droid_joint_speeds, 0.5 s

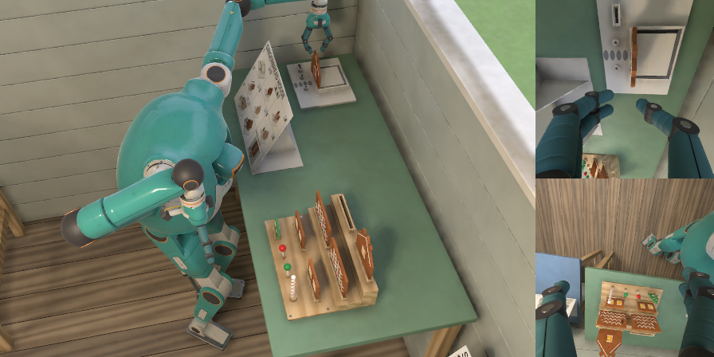R joints 81 133 -30 121 -42 111 82, 200 -395 1219, 0 -1 -100, -59 81 -1, 126, tips 0 -84 140, 12 83 141, -12 83 141. L joints 89 116 -80 76 -61 95 3, 321 630 1064, 1 -18 -98, 93 36 -5, 31, tips 0 24 145, 12 -23 147, -12 -23 147. Torso joints 463. Base. Camera 594 -1155 2422, -17 62 -76, 97 23 -3

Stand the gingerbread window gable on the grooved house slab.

[0.01, 0.01, 0.03, 0.02, 0.02, 0.01, 0.02, 0.00, 0.000, 0.000, 0.000, 0.000, 0.000, 0.000, 0.000, 0.000, 0.000, -0.01, 0.01, -0.01, -0.02, 0.01, 0.00, -0.03, 0.75, 0.000, 0.000, 0.000, 0.000, 0.000, 0.000, 0.000, 0.000, 0.000, 0.000, 0.069, -0.112, -0.460]
